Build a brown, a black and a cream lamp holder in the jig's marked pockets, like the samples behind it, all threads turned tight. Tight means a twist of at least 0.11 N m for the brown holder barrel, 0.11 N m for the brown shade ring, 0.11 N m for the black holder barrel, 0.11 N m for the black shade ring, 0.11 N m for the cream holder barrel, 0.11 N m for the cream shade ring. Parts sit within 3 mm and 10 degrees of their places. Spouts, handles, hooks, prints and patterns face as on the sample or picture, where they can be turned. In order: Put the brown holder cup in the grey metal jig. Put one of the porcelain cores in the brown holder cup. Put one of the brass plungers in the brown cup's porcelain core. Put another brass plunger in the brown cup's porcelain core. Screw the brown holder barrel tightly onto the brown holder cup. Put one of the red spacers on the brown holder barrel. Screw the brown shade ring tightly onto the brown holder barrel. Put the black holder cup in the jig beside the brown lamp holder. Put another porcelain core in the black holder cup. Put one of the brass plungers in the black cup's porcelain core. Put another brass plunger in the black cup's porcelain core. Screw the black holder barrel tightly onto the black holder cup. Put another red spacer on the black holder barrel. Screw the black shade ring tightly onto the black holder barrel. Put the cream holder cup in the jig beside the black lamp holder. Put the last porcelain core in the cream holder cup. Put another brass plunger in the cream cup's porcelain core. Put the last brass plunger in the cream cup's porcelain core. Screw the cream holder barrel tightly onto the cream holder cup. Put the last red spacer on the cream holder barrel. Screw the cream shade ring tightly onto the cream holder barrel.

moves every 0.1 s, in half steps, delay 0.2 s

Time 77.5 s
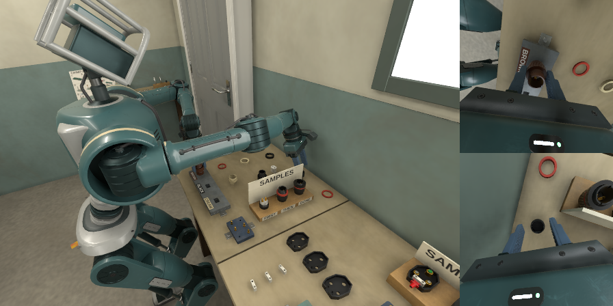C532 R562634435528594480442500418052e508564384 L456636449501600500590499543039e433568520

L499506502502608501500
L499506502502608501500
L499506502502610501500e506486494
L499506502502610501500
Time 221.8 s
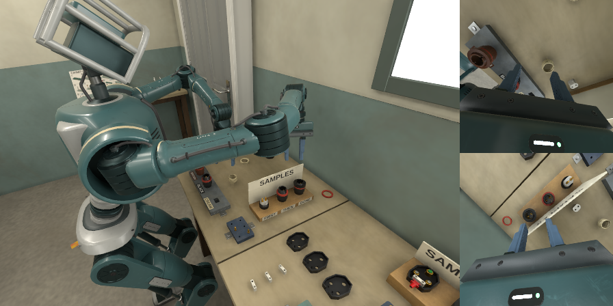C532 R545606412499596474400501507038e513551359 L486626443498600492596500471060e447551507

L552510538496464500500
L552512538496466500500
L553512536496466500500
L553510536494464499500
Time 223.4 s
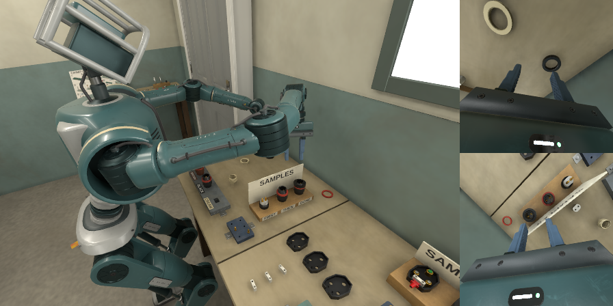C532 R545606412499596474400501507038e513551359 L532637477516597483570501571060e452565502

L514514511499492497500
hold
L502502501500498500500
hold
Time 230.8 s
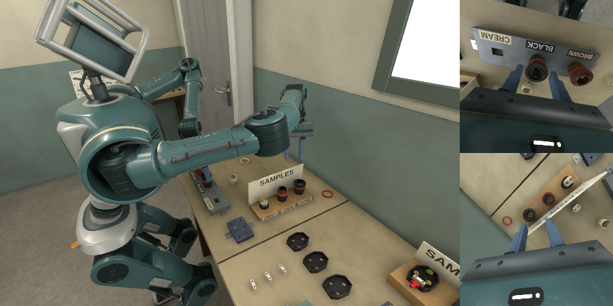C532 R545606412499596474400501507038e513551359 L466630427511599502461502592054e454542493

L498500499498500508500
hold
hold
L499502502500500500484
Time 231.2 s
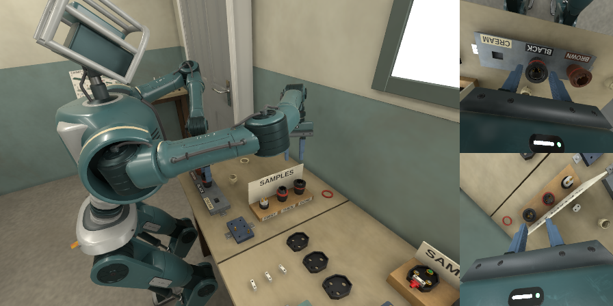C532 R545606412499596474400501507038e513551359 L466630427500600499461501592054e454545495

hold
L500500500
hold
hold
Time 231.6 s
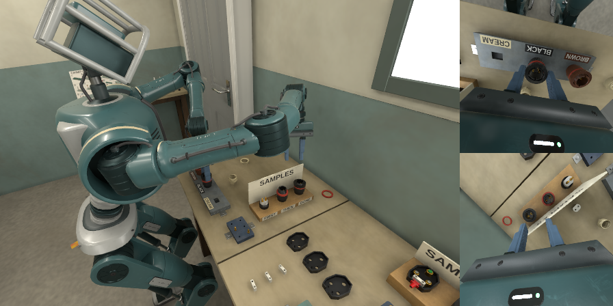C532 R545606412499596474400501507038e513551359 L466630427500600498461501592042e453545496

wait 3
L500500500500544500500
L500500500500588500500e500500500
L500500500498602499500
L500500500498602499500
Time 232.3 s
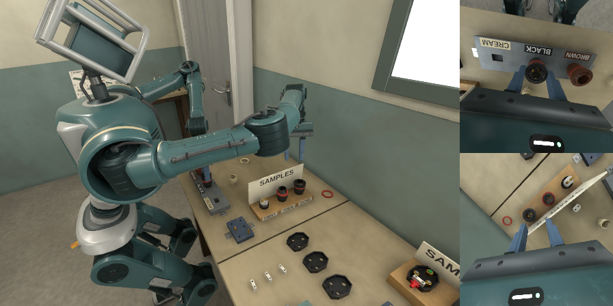C532 R545606412499596474400501507038e513551359 L466630427500600499474501597042e454545496

L500500500500602500500
L501500498500602500500e501500498
L501500498500604500500
L500500500500604500500
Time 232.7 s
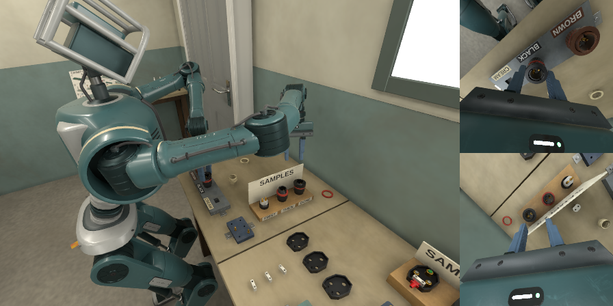C532 R545606412499596474400501507038e513551359 L466630427500600499549501587042e454546496

L500500500499602502500
L500500500499602502500e500500500
L500500500500602500500
L498500499500604500500
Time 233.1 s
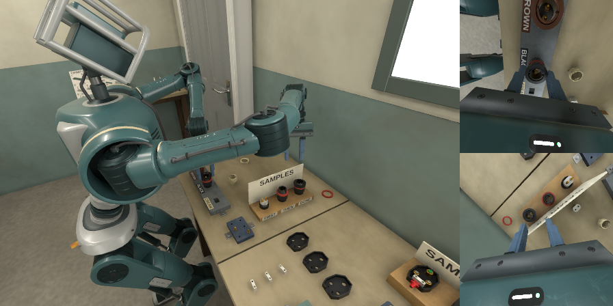C532 R545606412499596474400501507038e513551359 L466630427500600499596500526042e454547496

L500500500500604500500
L500500500499602502500e499500502
L500500500499602502500
L500500500500604500500
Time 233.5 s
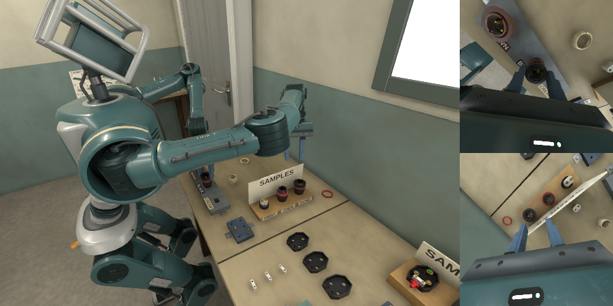C532 R545606412499596474400501507038e513551359 L466630427500600499587499451042e454547496

L498500499500604500500
L500500500500602500500e500498500
L500500500500602500500
L500500500500604500500
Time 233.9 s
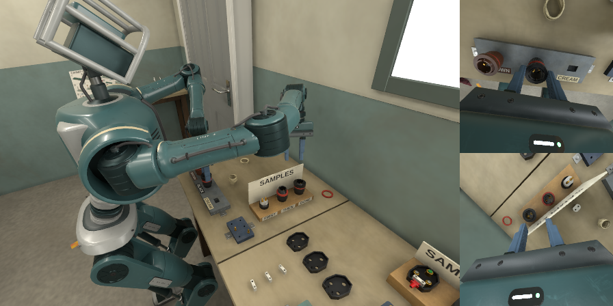C532 R545606412499596474400501507038e513551359 L466630427500600499526499403042e454548496

L500500500500602500500
L500500500500602500500e499496502
L500500500500604500500
L500500500500598500500
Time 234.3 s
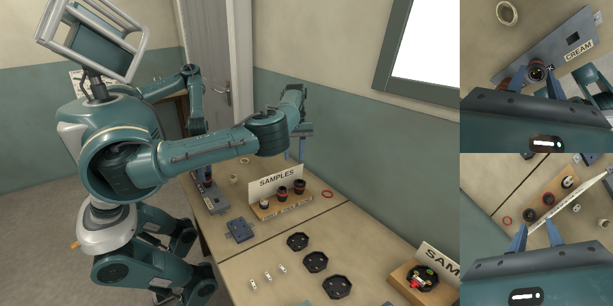C532 R545606412499596474400501507038e513551359 L466630427501600499451499413042e454548497

L500500500500558500500
L500500500500520500500
hold
hold
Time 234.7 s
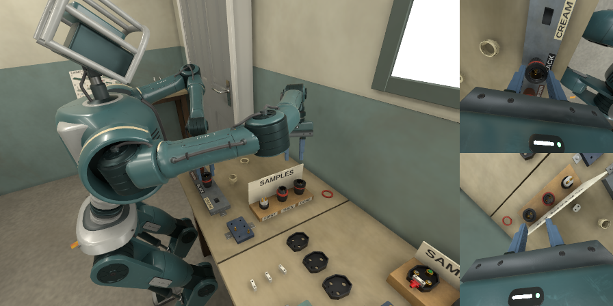C532 R545606412499596474400501507038e513551359 L466630427500600498408500460042e454548497

L500500500500500500510
hold
hold
hold
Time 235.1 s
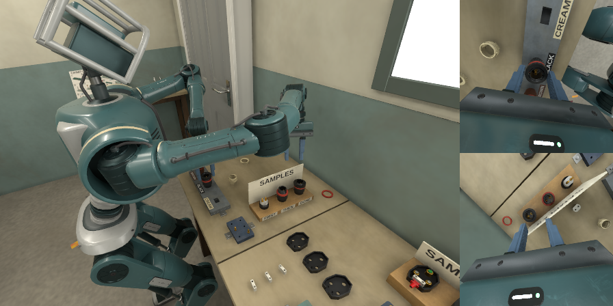C532 R545606412499596474400501507038e513551359 L466630427500600498408500461050e454548497

L500500500500492500500
L500500500500454500500
L500500500500416500500e500492496
L500500500500398500500
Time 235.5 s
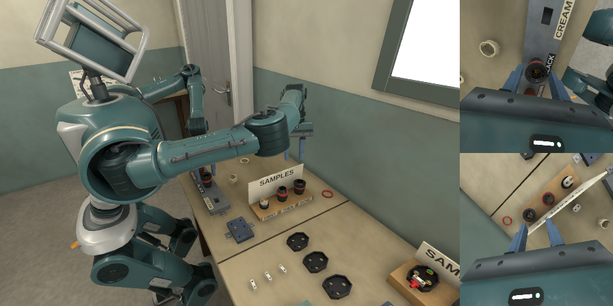C532 R545606412499596474400501507038e513551359 L466630427500600498411500455052e454548497

L500498500500394500500
L500500500500394500500
L500500500500394500500
L500500500500394500500
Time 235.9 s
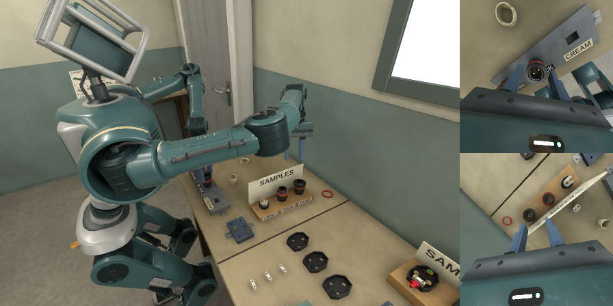C532 R545606412499596474400501507038e513551359 L466630427501600499468499405052e454547496

L500500500500394500500e500496500
L500500500500394500500
L500500500500394500500
L500500500497394501500
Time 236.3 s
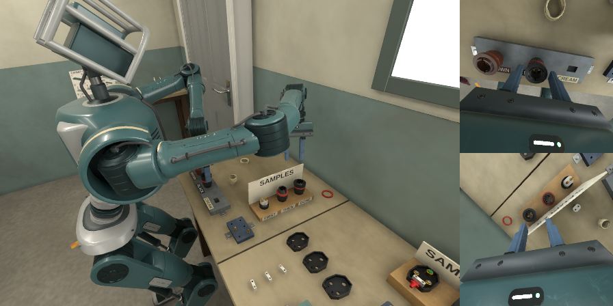C532 R545606412499596474400501507038e513551359 L466630427501600499546499411052e454547496

L500500500498394499500e498496503
L500500500500392500500
L500500500500394500500
L500500500500394500500e500498500
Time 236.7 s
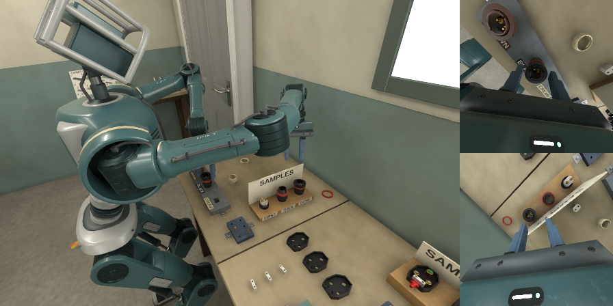C532 R545606412499596474400501507038e513551359 L466630427501600498596499473052e453547497

L500500500500394500500
L500500500500394500500e500492496
L500500500499394502500
L498500499499394502500
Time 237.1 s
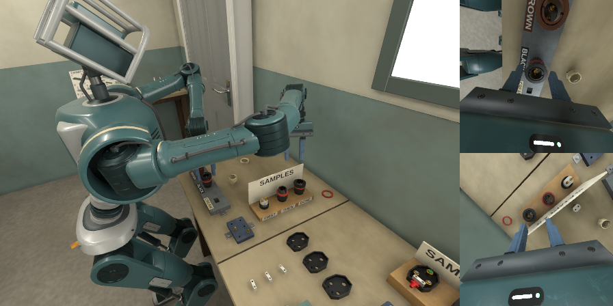C532 R545606412499596474400501507038e513551359 L466630427501600499586500551052e454547496

L500500500500392500500
L500500500500394500500
L500500500500394500500
L500500500500394500500e500492496
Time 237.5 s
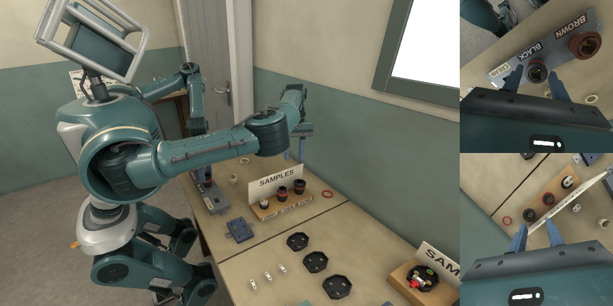C532 R545606412499596474400501507038e513551359 L466630427500600498522502598052e453546496

L500500500500394500500
L500500500500394500500
L500500500500394500500
L500500500500394500500
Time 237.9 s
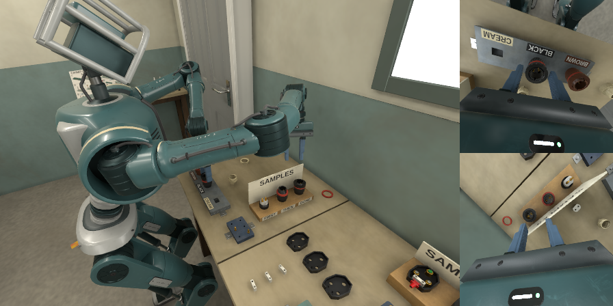C532 R545606412499596474400501507038e513551359 L466630427501600498444502583052e453545496

L500500500500400500500
L500500500499438502500e500494496
hold
hold
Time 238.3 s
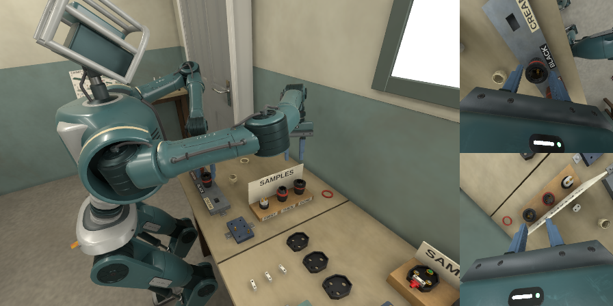C532 R545606412499596474400501507038e513551359 L466630427501600498403501523052e453545496

L500500500500500500486
hold
hold
hold
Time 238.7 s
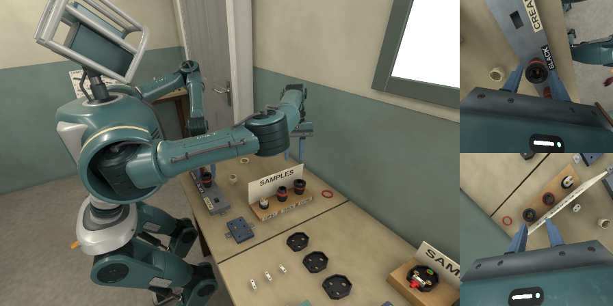C532 R545606412499596474400501507038e513551359 L466630427500600498402501519048e453544495

L500500500500508500500
L500500500500546500500
L500500500500586500500
L500500500500602500500
